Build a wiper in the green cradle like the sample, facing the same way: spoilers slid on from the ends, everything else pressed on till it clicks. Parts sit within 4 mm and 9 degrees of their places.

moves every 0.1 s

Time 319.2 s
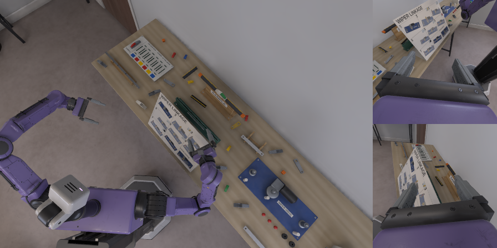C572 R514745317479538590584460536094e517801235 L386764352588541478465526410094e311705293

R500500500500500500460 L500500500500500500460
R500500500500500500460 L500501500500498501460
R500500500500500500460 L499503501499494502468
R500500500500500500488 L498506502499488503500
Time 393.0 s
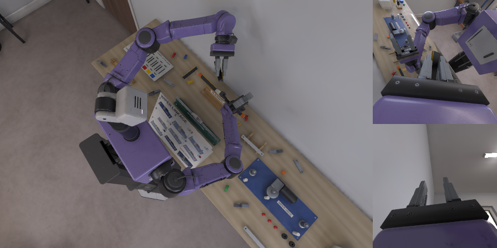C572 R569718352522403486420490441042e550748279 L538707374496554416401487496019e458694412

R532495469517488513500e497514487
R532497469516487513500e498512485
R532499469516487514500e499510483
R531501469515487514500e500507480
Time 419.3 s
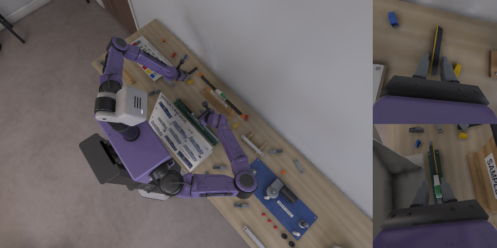C572 R515792362457577548575500566032e558723259 L500828450548577542566500424032e409732433

hold
hold
hold
L500500499500500500468
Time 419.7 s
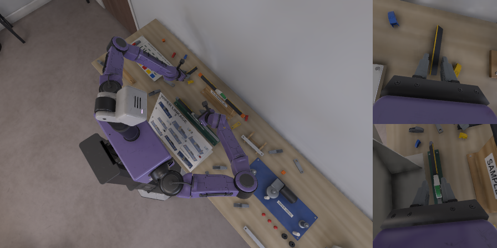C572 R515792362457577548575500566032e558723259 L500828450548577542566500424032e409732433

hold
hold
hold
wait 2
R506493494 L500488500
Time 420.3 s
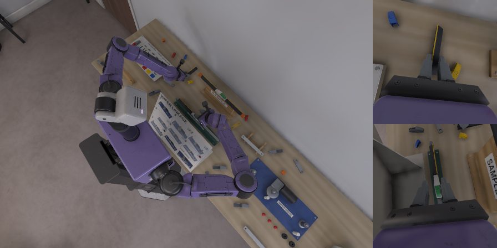C572 R515792362457577548575500566032e558723259 L500828450548577542566500424019e409732433

R513484487 L500474500
R523471478 L501455498
R529461472 L503441493500501500500
R533454467 L507434487500506500500e475480498
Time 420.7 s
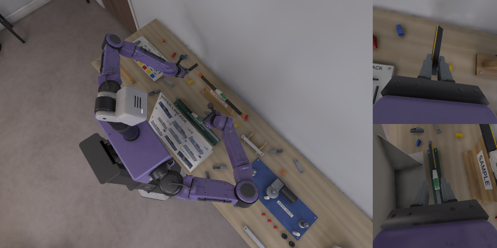C572 R523783355458577548575500566032e557720250 L500813449549577542565500424019e404726433

R534453464 L511432481500511500500
R532454461 L515434475500515500500
R530455457 L518437469500518500500
R526458452 L521441462500519500500
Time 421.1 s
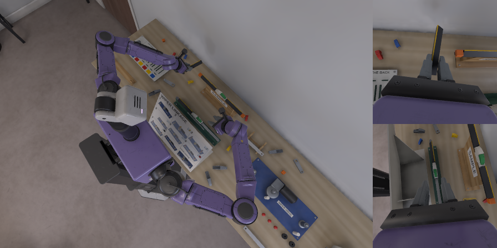C572 R534767342458577548575500566032e553715235 L505791441555577533551500414019e397720432

R522461447 L524445456500520500500
R515468442 L526451451500520500500
R508474438 L527457447500520500500
R499484435 L528463442500520500500
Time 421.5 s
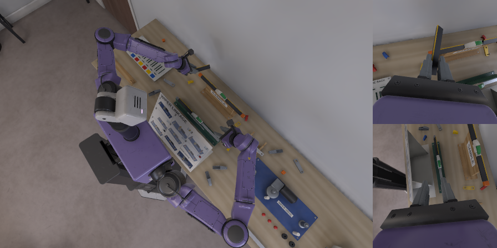C572 R539757323458577549575500566032e543715217 L514775424561577520530500405019e400715432

R492493435 L529469439500520500500
R484504439 L529476436500520500500
R480512445 L530482434500520499500
R479518458 L530489433499520499500e544491498
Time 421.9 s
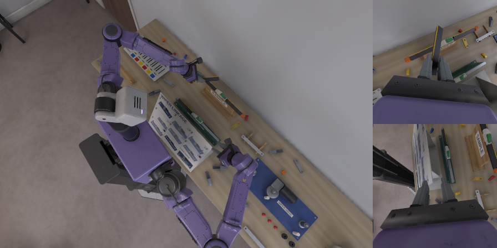C572 R535758303458577549575499566032e527722201 L525767403564577505507501400019e412709433

R483519470499499501500 L530495433499520499500e547496496
R489514484 L529502433499520500500
R495508493 L528508432500520500500
R498503498 L527513432500519500500
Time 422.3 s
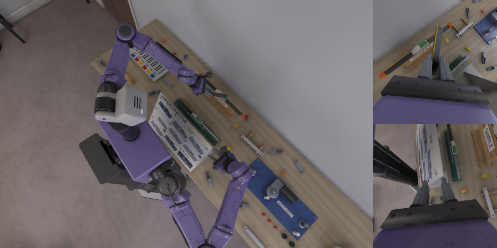C572 R531762297457577548575500566032e518726196 L534767380563577490484500401019e429707431

L526518433500519500500
L525522434499519499500
L523526435499520499500
L522531437499520499500
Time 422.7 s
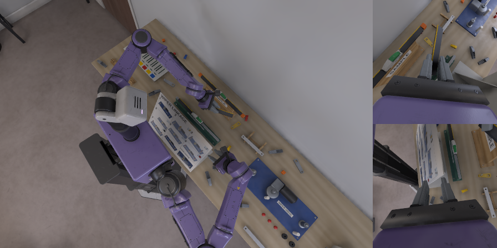C572 R531762297457577548575500567032e518726196 L543775358559577476462500407019e447710425

L521534439500519500500
L520538440500519500500
L518541442500519499500
L516545444500519499500
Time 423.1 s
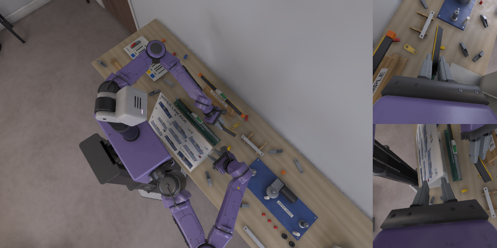C572 R531762297457577548575500567032e518726196 L550787338552577464443500418019e463717415

L515547447499519499500
L513548452499517500500
L512546458500515499500
L509541468500511499500
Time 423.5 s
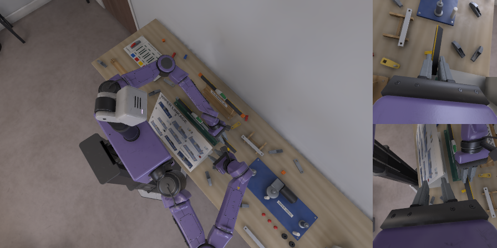C572 R531762297457577548575500567032e518726196 L555803321544577454428500431019e473728402

L506533477
L503522488
hold
hold
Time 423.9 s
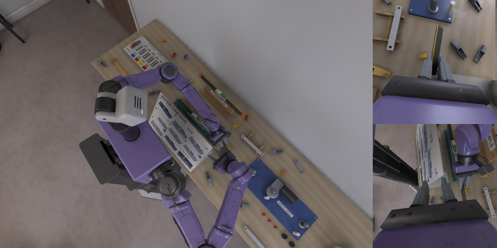C572 R531762297457577548575500567032e518726196 L556810317543576452425500434019e476735396

hold
hold
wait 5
L500501500
L499503501
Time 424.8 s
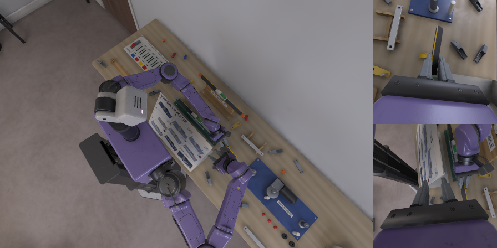C572 R531762297457577548575500567032e518726196 L556810317543577452425500433019e476735396

L499505502
L498506503500499501500
L498506503
L497505503
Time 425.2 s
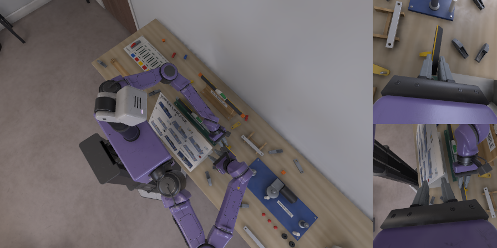C572 R531762297457577548575500567032e518726196 L555812318543577452426500433019e475736396

L497504503
L497502504
L496501505
L495500505
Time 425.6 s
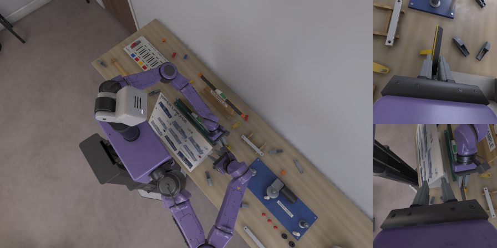C572 R531762297457577548575500567032e518726196 L554813319543577453426500433019e475736397

L495500505
hold
hold
hold
L499500501
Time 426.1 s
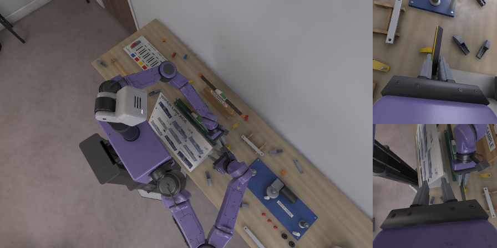C572 R531762297457577548575500567032e518726196 L553813320543577452426500433019e474736399

L496500504
L492500509
L485500518
L478500526
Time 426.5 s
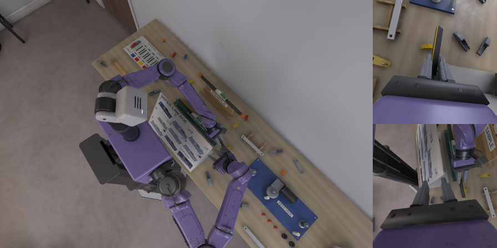C572 R531762297457577548575500567032e518726196 L550813324543577453426500433019e472735401

L470500535
L465500540
L463500542
L464500541
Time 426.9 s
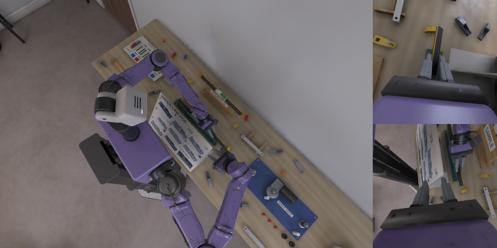C572 R531762297457577548575500567032e518726196 L539813337543577453426500433019e463732413

L468500536
L474500529
L481500521
L487500514
